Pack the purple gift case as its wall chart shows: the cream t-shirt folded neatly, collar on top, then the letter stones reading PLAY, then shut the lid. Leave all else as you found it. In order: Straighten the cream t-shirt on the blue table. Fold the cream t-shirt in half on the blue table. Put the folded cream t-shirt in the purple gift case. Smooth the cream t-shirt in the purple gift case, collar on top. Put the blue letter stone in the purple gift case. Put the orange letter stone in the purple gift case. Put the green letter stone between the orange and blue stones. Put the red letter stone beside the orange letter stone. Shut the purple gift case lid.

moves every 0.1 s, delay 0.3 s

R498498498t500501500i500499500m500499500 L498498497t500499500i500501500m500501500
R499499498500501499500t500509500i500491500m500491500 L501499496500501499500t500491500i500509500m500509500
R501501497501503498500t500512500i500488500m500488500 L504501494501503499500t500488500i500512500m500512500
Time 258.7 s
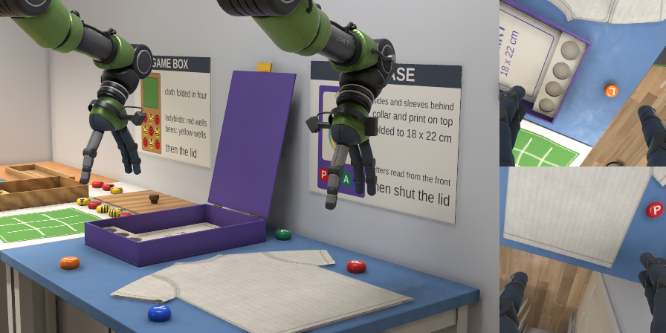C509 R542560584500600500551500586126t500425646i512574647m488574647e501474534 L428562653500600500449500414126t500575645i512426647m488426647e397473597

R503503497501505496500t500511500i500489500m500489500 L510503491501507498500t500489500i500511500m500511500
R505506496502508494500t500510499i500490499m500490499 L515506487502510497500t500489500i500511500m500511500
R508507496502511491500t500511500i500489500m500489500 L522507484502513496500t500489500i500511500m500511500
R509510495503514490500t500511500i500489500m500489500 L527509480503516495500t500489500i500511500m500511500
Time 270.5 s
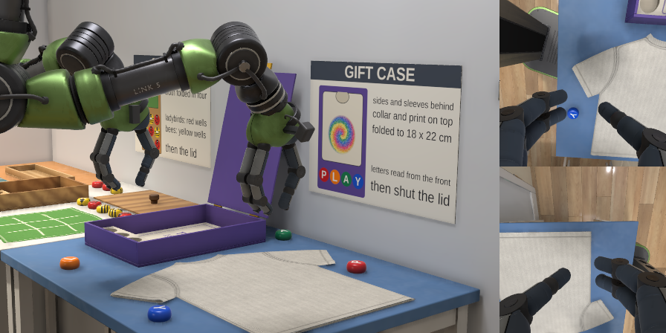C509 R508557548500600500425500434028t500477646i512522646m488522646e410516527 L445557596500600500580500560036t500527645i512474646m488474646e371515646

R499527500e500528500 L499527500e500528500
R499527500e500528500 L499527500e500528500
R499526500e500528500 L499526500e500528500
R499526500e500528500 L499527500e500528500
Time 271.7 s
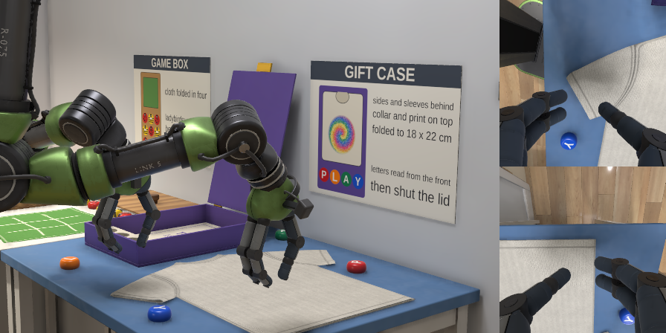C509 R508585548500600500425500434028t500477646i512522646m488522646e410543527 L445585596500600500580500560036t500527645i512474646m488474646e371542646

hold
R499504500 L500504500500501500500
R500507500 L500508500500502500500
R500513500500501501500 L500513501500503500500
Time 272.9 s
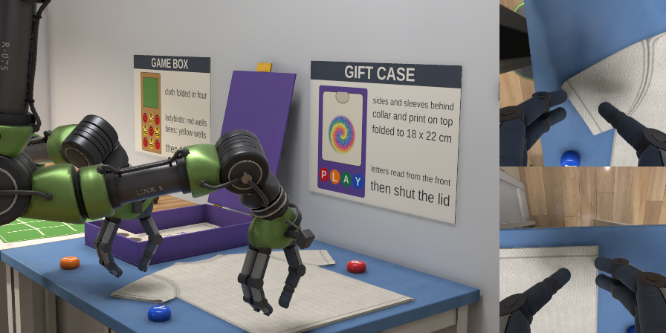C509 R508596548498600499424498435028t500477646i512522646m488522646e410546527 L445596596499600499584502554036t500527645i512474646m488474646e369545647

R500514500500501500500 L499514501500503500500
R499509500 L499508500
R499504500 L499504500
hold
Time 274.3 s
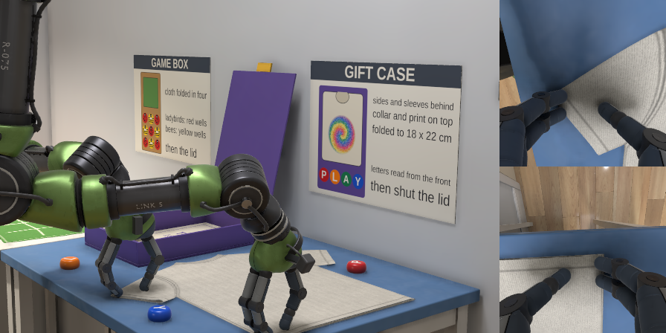C509 R509604548498600499423497436027t500477645i512522646m488522646e411546527 L445605597498600498587502549036t500527645i512474646m488474646e368544647

Lt500501501m500500501
hold
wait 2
Lm500502500
R500502500t500503501i500495500m500495500 L500503500t500495500i500504500m500506500
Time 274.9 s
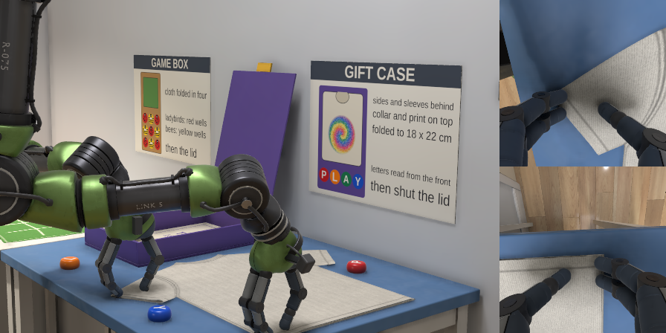C509 R509605548498600498423497436027t500477645i512522646m488522646e411546527 L445605597498600498587502549036t500527645i512474646m488474647e368545647

R501502501 L502502501
R502502502t500504500 L503502502i500504500m500506500
R502502502t500505500i500495500m500495500 L503502502t500495500i500504500m500505500
R502502503t500505500i500495500m500495500 L503502502t500496500i500504500m500505500
R503502503 L503502502t500496500i500504500m500505500
R503502503t500504500i500495500m500495500 L503502502t500496500i500504500m500505500
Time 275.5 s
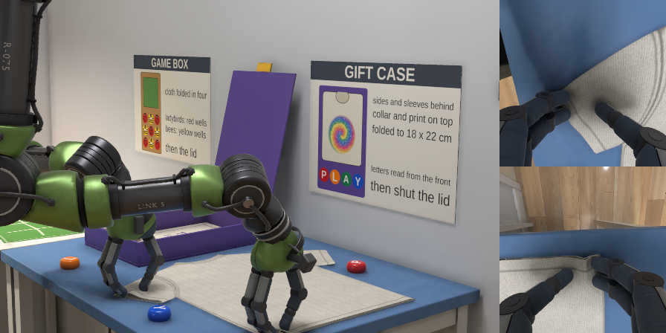C509 R509605548498600498423497436019t500481645i512517646m488517646e411546527 L446605597498600498587502549027t500522645i512477646m488480647e368545647

R503502503t500504500i500495500m500495500 L503502502t500496500i500504500m500505500
Rt500503501i500495500m500495500 L503502502t500496500i500504500m500505500
Rt500503501i500495500m500495500 L503502502i500504500m500505500
Rt500503501i500495500m500495500 L503502502t500497501i500504500m500505500
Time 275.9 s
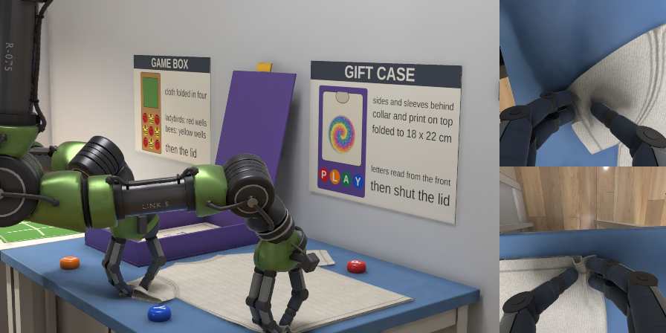C509 R510605549498600498423497436009t500487645i512512646m488512647e413547527 L447605598498600498587503549017t500517645i512482646m488485646e368545646

Rt500504500i500495500m500495500 L502502502t500497501i500504500m500504500
Rt500505500i500495500m500494500 L502502502t500497501i500504500m500504500
Rt500501500i500494500m500494500 Lt500496500i500504500m500504500
Ri500493499m500493499 Lt500496500i500504500m500504500
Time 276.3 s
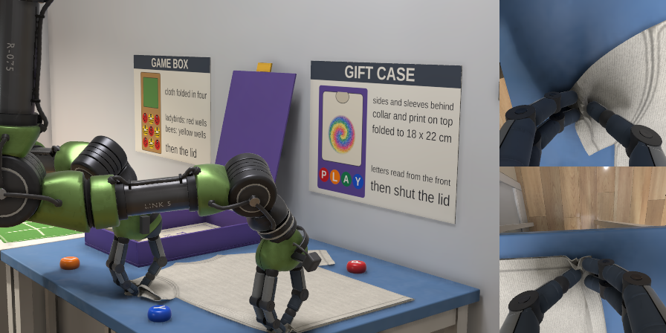C509 R511604549498600498423497436001t500490646i512508647m488508647e413547527 L448605598498600498587503548007t500513645i512486646m488491646e368545646

Rt500512494i500490495m500490495 L499502500t500496500i500505500m500504500
Rt500523488i500483490m500482490 Lt500496500i500505500m500504500
Rt500531481i500477486m500476486 Lt500495500i500505500m500505500
Rt500529482i500478487 Lt500501500i500505500m500501500
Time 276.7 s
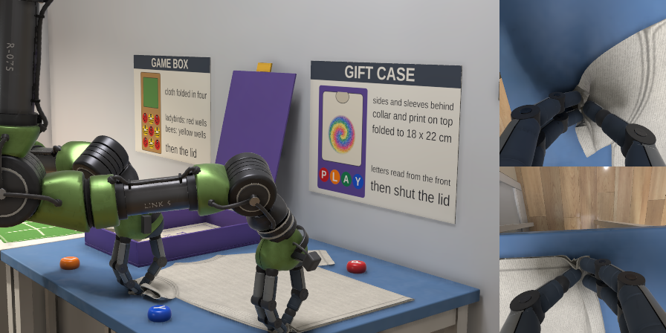C509 R511604549498600498423497436000t500489646i512505648m488505648e413547527 L449605599498600498587503549000t500509645i512490646m488494646e368545645

Li500506500
Rt500528483m500478488 Lt500500499i500506499
Lt500488495i500508496m500509496
Lt500478489i500515492m500517492
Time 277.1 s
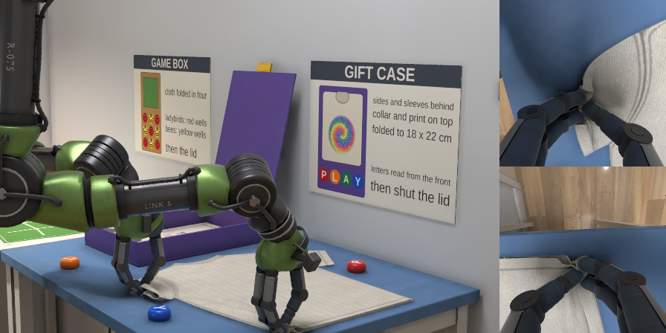C509 R511605550498600498423497436000t500492645i512504647m488503647e413547527 L449604599498600498587503549000t500508646i512494647m488495647e368545645

L500502501t500471482i500521487m500523487
R499501500500500501500 L500501501500500501500
R500501500499500501500 L501499502499500502500
R501500500499500502500 L503496503499499502500i500520488
R501499501498500503500 L505493504498499503500
R502498502498500503500 L508489505498498503500
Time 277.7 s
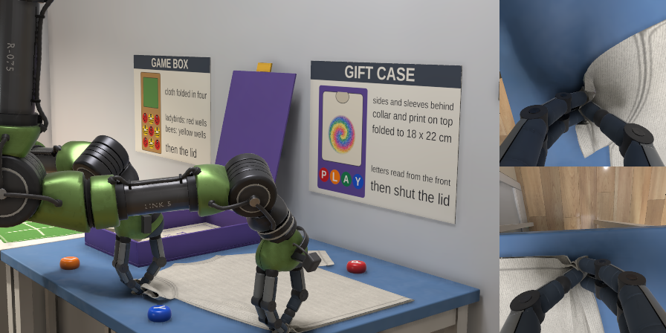C509 R511605549497600498423497436000t500492645i512504647m488503647e414547527 L449605599498600498587503548000t500507645i512496647m488495647e368545645

R502497502497500504500 L509485506498498504500
R503496503497500504500 L511483508498498504500
R504495503497500504500 L512482509498498504500
R504495503497500504500 L513481511498498504500
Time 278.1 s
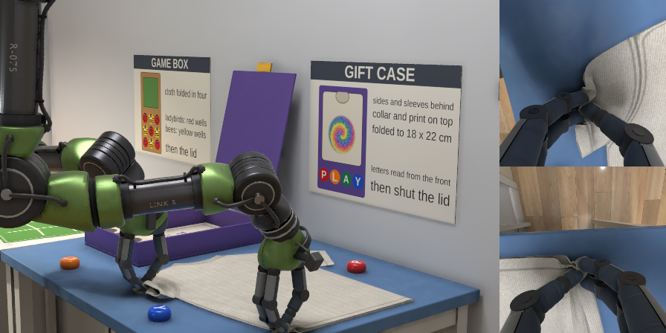C509 R511604550495600496423494436000t500492645i512504647m488503647e415547527 L450603600495600497587506549000t500507645i512496646m488495647e368545644

R504494503497500504500 L514479511498498504500
R504494504497500504500 L515479512498498504500
R504494504497500504500 L516479512498498504500
R505494504497500503500 L518479513497498504500
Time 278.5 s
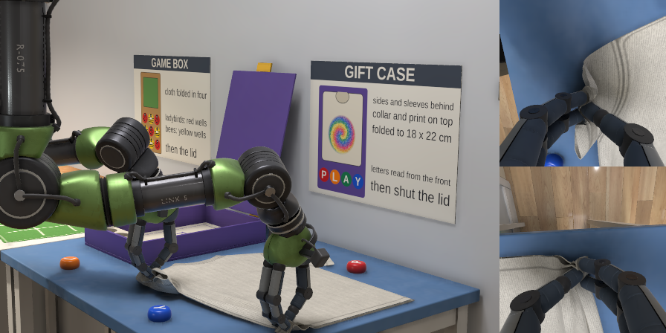C509 R512603551490599493424488436000t500492645i512504647m488503647e419547528 L454597602490599494585511551000t500507645i512496646m488495647e370546640

R505494504497500503500 L518479514498498504500
R505494504497500504500 L519480514498498504500
R505494505497500504500 L519481515498498504500
R505494505497500504500 L520483515498498504500
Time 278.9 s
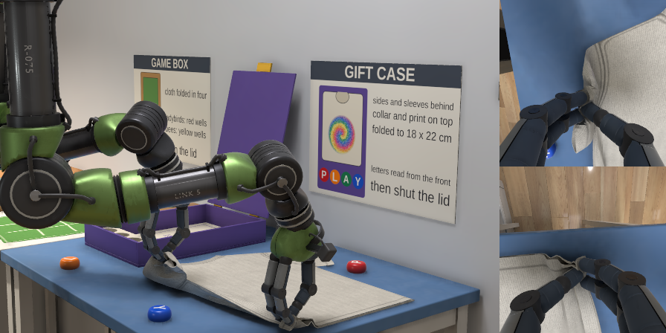C509 R514601552486598490424483437000t500492645i512504647m488503647e424547529 L459591606486599491583517553000t500507645i512496646m488495647e374547636

R506495505497500504500 L520485515497498505500
R506496504497500504500 L520488515497498504500
R505497503 L517491513498498504500
hold
